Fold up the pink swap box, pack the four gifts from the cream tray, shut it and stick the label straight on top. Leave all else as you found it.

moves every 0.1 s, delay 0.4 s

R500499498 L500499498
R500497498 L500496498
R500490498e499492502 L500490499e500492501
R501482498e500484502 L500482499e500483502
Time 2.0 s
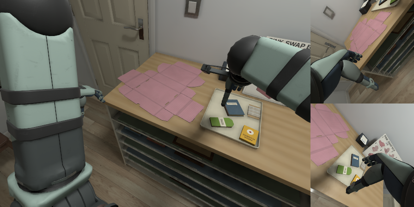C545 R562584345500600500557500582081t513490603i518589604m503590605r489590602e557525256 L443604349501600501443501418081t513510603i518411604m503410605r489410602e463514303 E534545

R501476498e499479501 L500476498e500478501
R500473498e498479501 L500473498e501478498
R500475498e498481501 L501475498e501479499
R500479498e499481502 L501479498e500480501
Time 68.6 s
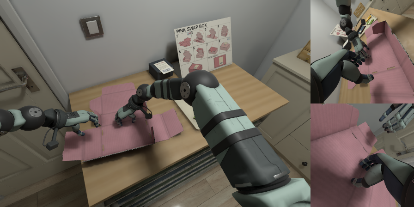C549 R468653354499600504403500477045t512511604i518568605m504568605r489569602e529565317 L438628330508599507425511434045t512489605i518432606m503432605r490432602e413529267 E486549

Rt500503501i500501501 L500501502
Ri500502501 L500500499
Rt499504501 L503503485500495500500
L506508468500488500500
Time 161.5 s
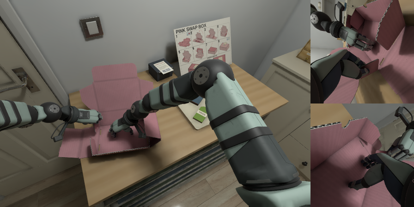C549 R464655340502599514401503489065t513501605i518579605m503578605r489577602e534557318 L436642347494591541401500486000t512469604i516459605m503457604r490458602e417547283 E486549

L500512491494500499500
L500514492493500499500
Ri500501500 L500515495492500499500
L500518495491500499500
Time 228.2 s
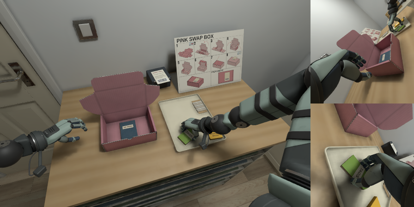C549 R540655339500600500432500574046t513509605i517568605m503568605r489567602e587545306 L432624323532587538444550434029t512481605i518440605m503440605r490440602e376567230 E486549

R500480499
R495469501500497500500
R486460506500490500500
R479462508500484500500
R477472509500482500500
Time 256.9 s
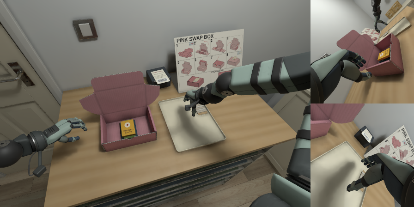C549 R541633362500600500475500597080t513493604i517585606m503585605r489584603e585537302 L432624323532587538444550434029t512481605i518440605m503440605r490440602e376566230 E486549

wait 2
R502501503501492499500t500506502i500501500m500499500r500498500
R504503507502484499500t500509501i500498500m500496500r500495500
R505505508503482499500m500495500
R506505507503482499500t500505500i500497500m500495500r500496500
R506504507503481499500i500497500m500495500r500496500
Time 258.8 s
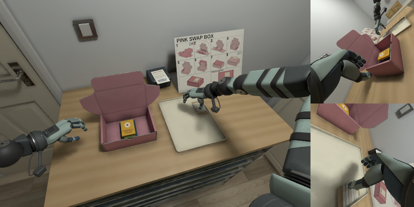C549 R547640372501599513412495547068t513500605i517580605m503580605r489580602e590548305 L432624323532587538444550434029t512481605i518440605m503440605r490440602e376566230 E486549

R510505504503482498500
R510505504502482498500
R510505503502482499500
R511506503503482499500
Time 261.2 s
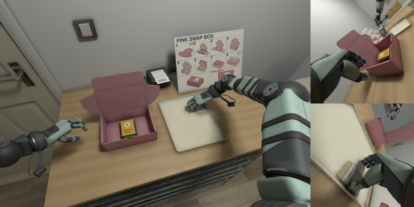C549 R556653377495597522403500475070t512498604i517580605m503580605r489580602e583570315 L432624323532587538444550434029t512481605i518440605m503440605r490440602e376566230 E486549

Rt501502500
R500499499
hold
hold
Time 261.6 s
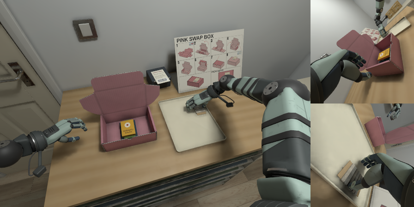C549 R555653377494597522403500475069t512499604i517580605m503580605r489580602e582569315 L432624323532587538444550434029t512481605i518440605m503440605r490440602e376567230 E486549

R501498499
R502495500
R504495501
R506498501t500499500
R506502501
R503505500
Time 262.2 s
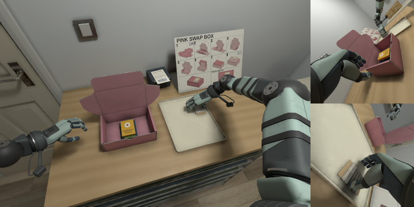C549 R555652377494597522403500475067t513500604i517580605m503580605r489580602e582569315 L432624323532587538444550434029t512481605i518440605m503440605r490440602e376567230 E486549

R500506499
R500505499
R500502499
hold
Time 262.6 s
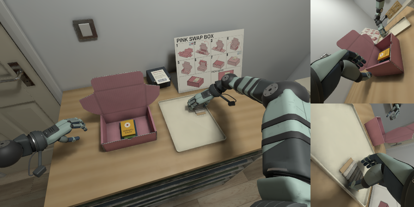C549 R557652378494597522403500475068t513499604i517580605m503580605r489580602e583570315 L432624323532587538444550434029t512481605i518440605m503440605r490440602e376567230 E486549

hold
hold
R499500498t500501500i500498500
R498500498499500502500t500504500i500495500m500496500r500497500
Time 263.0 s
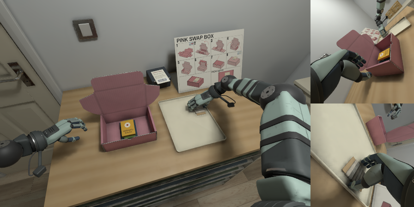C549 R557654378494597522403500475068t513499604i517580605m503580605r489580602e583573315 L432624323532587538444550434029t512481605i518440605m503440605r490440602e376567230 E486549

R498500498499499503500t500508500i500492500m500493500r500493500
Rt500510500i500490500m500490500r500490500
R500500498500500501500t500512500i501489500m500489500r500489500
Rt500512500i501489500m500489500r500489500
Rt501503500i500499500m500501500r500494500
Rt501509500i499497500m500501499
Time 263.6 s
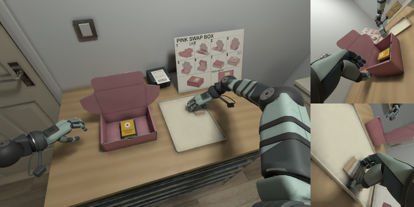C549 R556654378492597521403497475059t513503604i517574605m503575605r489576602e583574315 L432624323532587538444550434029t512481605i518440605m503440605r490440602e376567230 E486549

R500499499t502515499i499494499m500499499
R499493498t502516499i500492499m500497499
R498486498t502516499i500491500m500495500r500497499
R497477497t501515499i500490500
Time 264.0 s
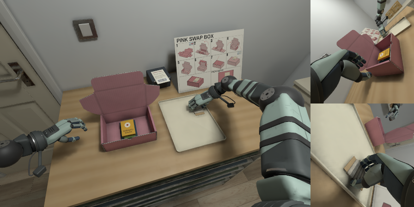C549 R556654378491597521403497475051t512505604i518569605m503570606r489565602e583575315 L432624323532587538444550434029t512481605i518440605m503440605r490440602e376567230 E486549

R495470494i500490499
R487464486t500515499i500489499m500495499
R477464477e502454489
R467474473
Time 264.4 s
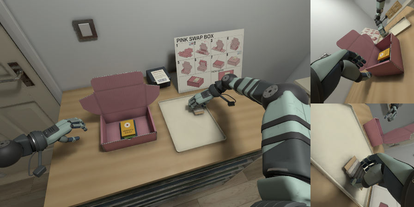C549 R556651377491597521403497475049t513508605i518570605m503570605r489565602e583572314 L432624323532587538444550434029t512481605i518440605m503440605r490440602e376566230 E486549

R459484472
R454489474
R453491475
R454491475
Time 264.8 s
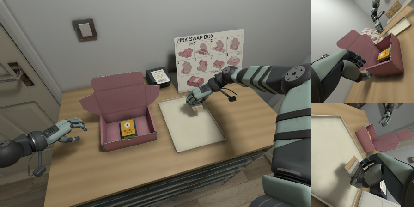C549 R548637371491597521403497475049t513507605i518569605m503569605r489562601e584555311 L432624323532587538444550434029t512481605i518440605m503440605r490440602e376567230 E486549

R454491475
R452493479500500501500
R450497484
R449499487
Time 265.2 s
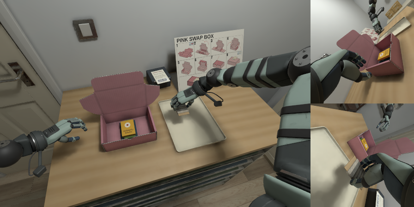C549 R528632360492597521403497475049t513507605i518569605m503569605r489562601e579543309 L432624323532587538444550434029t512481605i518440605m503440605r490440602e376566230 E486549

R449499488e472503507
R449499487
R450500487
R451504488
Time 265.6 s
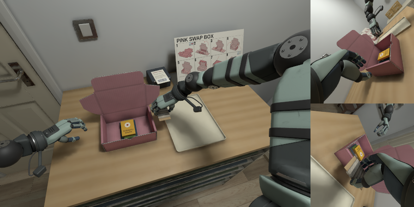C549 R507630352491597521403497475049t513507605i518569605m503569605r489562601e569537309 L432624323532587538444550434029t512481605i518440605m503440605r490440602e376567230 E486549

R454511488
R466523491
R481532495
R493530497
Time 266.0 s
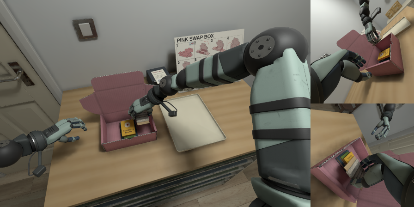C549 R484630347491597521403497475049t513507605i518569605m503569605r489562601e556538312 L432624323532587538444550434029t512481605i518440605m503440605r490440602e376566230 E486549

R500521498
R502510499
hold
R501500499
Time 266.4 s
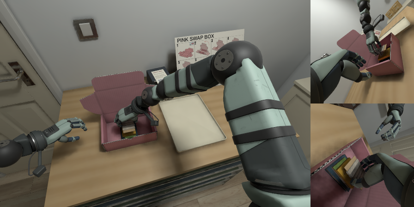C549 R471641344491597521403497475049t513507605i518569605m503569605r489562601e543545315 L433624323532587538444550434029t512481605i518440605m503440605r490440602e377566230 E486549

hold
hold
R502500499
Rt500508500i499495500m500498500
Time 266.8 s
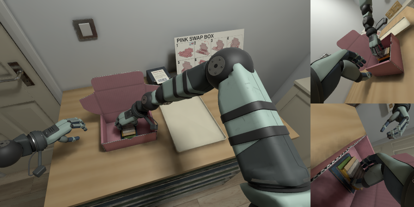C549 R471645344491597521403496475049t513507605i518569605m503569605r489562601e541550316 L432623323532587538444550434029t512481605i518440605m503440605r490440602e376566230 E486549

Rt501500500i500499500m500499500
Rt500499500i500501500m500501500r500501500
hold
Rt500499500i500501500m500501500r500502500
Ri500501500m500501500r500502500
Rt500495500i500505500m500505500r500505500
Rt500496500i500504500m500504500
Rt500498500r500504500
Ri500501500m500502500r500504500
Ri500501500m500501500r500507501
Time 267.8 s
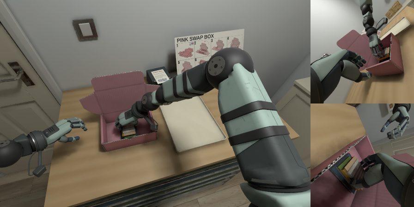C549 R471646344491597521403497475053t512505605i518571606m503571605r489564601e541550316 L432624323532587538444550434029t512481605i518440605m503440605r490440602e376566230 E486549

Rt500501500r500507501
R501495499
R501487499
R503479500
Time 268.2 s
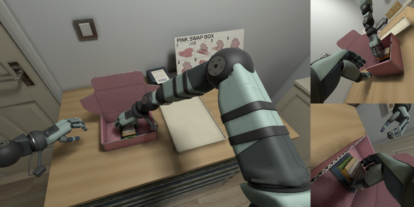C549 R471646344491597521403497475061t512502605i518575606m503575605r489569601e541550316 L432624323532587538444550434029t512481605i518440605m503440605r490440602e376566230 E486549

R506473501
R507476501
hold
hold
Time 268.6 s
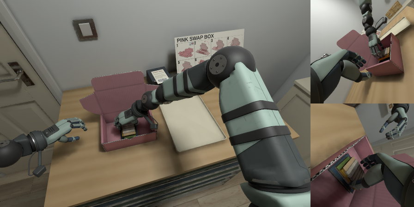C549 R471643343491597521403497475061t512503605i518576606m503576605r489575602e542548316 L432624323532587538444550434029t512481605i518440605m503440605r490440602e376566230 E486549

hold
R501499499
R502492497499504500500t500503500i500498500m500497500r500497500 L502499499499500498500t500496500i500503500m500503500r500503500
R503482495498512501500t500504500i500496500m500495500r500496500 L502499500497500494500t500494500i500504500m500505500r500505500
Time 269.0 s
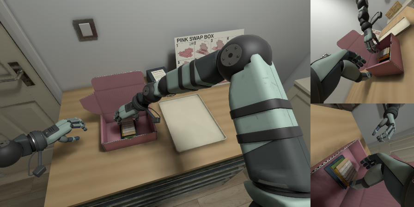C549 R473635344491597521403496475061t512503605i518576606m503576605r489576602e544542314 L432623323532587538444550434029t512481605i518440605m503440605r490440602e376566230 E486549

R504475493497517501500t500504500m500495500r500496500e512482491 L502499501495499492500i500504500
R504472493497518501500t500504500i500496500m500495500r500495500 L502500501494499491500t500495500i500504500m500505500r500505500
R504473493497518501500t500504500i500496500m500495500r500495500 L502500502495499490500t500496500i500504500m500505500r500505500
R504473493497519501500t500504500i500496500m500495500r500495500 L502500502495499490500t500495500i500504500m500505500r500505500
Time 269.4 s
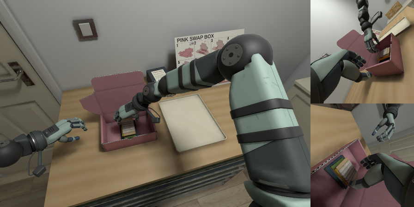C549 R473634344492597521403496477060t512503605i518575606m503575605r489575602e545541313 L433624323534586537445550434028t512481605i518441605m503441605r490440602e376566230 E486549

R503472494498518501500t500504500i500495500m500495500r500495500 L502499501495500491500t500495500i500504500m500505500r500505500
R502472497498518501500t500504500i500495500m500495500r500495500 L502500501495500491500t500495500i500505500m500505500r500505500
R501472500497518501500t500504500i500495500m500495500r500494500 L502500502495499491500t500495500i500505500m500505500r500505500
R500472503497518501500t500504500i500495500m500495500r500494500 L503500502495499491500t500495500i500505500m500505500r500505500
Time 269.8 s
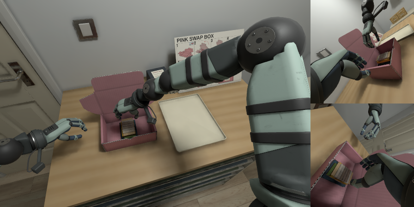C549 R474623341495598518400494504049t512508605i518570606m503569605r489569602e549532308 L433624324545584531452552429015t512474605i518446605m503447605r490447602e376567232 E486549

R499472504497518501500t500504500i500494500m500495500r500494500 L503501501494499490500t500495500i500505500m500505500r500505500
R499472504497519501500t500505500i500494500m500495500r500494500 L502500501494499490500t500496500i500505500
R499472503497518501500t500505500i500494500m500495500r500494500 L502500501495499491500t500495498i499503499m501502499
R499472504498518501500t500505500i500494500m500494500r500494500 L503501501495499491500t502482493i499510496m501506497
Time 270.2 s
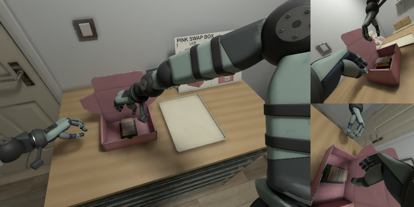C549 R475611340498599515405493532039t513512605i518565606m503563605r489563603e550523300 L434624325556579525460552425004t512469605i518451605m503453605r490453602e377569235 E486549

R499472504498518501500t500505500i500494500m500494500r500494500 L503500502495500491500t504472486i498515493m501508496
R500472504497518501500t500505500i500494500m500494500r500494500 L502500502495500491500t503476489i499514494
R500474506497518501500t500506500i500494500m500494500r500494500 L502501501495499491500t502487494i498509496m500504498
R499477510497518501500t500506500i500494500m500494500r500494499 L503501501495499490500t501500499i499502499m500501499
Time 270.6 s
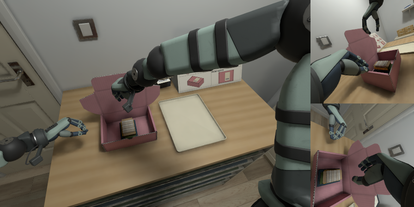C549 R474599342500599511418494557027t513517605i518558606m503557605r489556603e548516293 L435624325567572519469551420000t512465605i518456606m503458605r490458602e377571237 E486549

R497480513498518501500t500506500i500493500m500494500r500494499 L503500501495499490500t501502500i503502500m499500500
R497482517498518501500t500506500i500493500m500494500 L503501501495499491500t500501499
R497484518497518501500t500506499 L506503502496499492500t500500499i500503499
R497485518497518501500t500506499 L512507504497500495500
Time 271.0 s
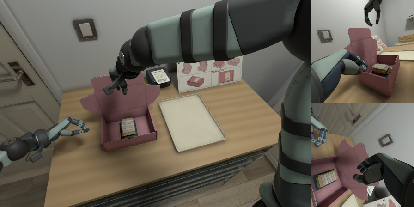C549 R473587344501600507437495578014t513523605i518550606m503549606r489548603e544512286 L436624326577563514476548415000t511459603i516455606m503459605r490458602e378573240 E486549

R496489522495515499500t500505500 L519511506498500497500
R496496528490509497500t500504500 L524514508
R496501523489503498500t500504500 L519512507m501501500
R498501511494500499500t500504498i500498499m500499499 L510506503
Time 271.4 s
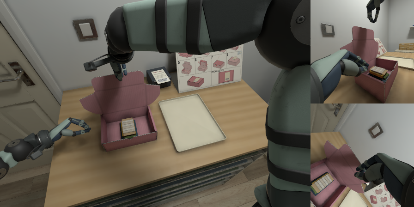C549 R472579351501600502461498592000t513530605i518543606m503543606r489543602e536513285 L438625327585552511484544412000t512461603i519455606m502458605r490458602e378577242 E486549

hold
hold
Rt501505499
hold
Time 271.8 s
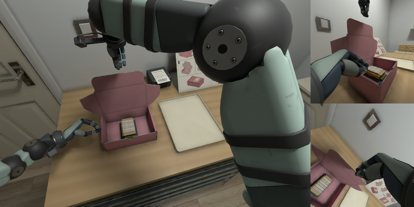C549 R469576361503599489476512596000t512533605i518542605m503542606r489542602e523521290 L446630330586550509485543411000t512462603i519456606m503459605r490458602e381581250 E486549

hold
R503502502i500499500 L501500501
L502500500
Ri500499500
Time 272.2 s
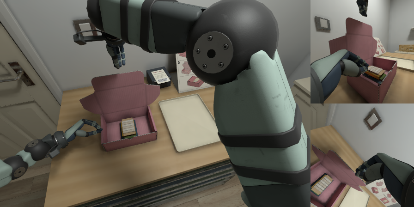C549 R469576361503599488475512596000t512533604i518540605m503541605r489542602e522522290 L446630330586550510485543411000t512462603i519456606m503459605r490458602e381581250 E486549

Rt501504499
L501499499
hold
hold
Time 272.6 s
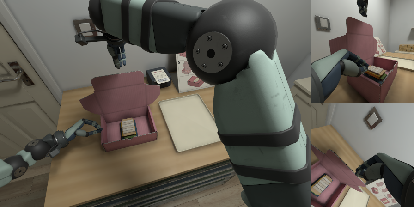C549 R469577362503599488475513596000t512534605i518541605m503541605r489542602e523522290 L446631330586550510485543411000t512462603i519456606m503459605r490458602e382581250 E486549

hold
hold
hold
hold
hold
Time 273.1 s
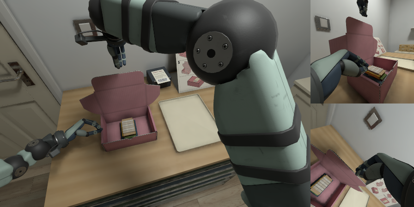C549 R469577362503599488475512596000t512534605i518541605m503541605r489542602e523522290 L446631331586550510485543411000t512462603i519456606m503459605r490458602e382581250 E486549

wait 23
Lm499500500
hold
hold
hold
Lm501500500
hold
hold
hold
hold
hold
hold
hold
hold
hold
hold
hold
hold
hold
R501504501 L501504499
R501509503499500500500 L502509499
R500511504498500500500 L502511500
R500511504498500500500 L502510500
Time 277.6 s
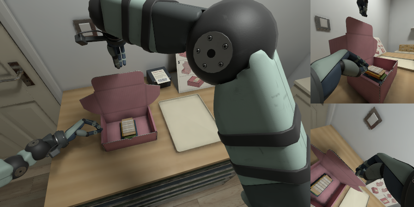C549 R469577362503599488475512596000t512534605i518541605m503541605r489542602e523522290 L446631331586550510485543411000t512462603i518456606m503459605r490458602e382581250 E486549

R501513502 L501508499
R501514499 L501508499
R502512496
R503509494i500498499
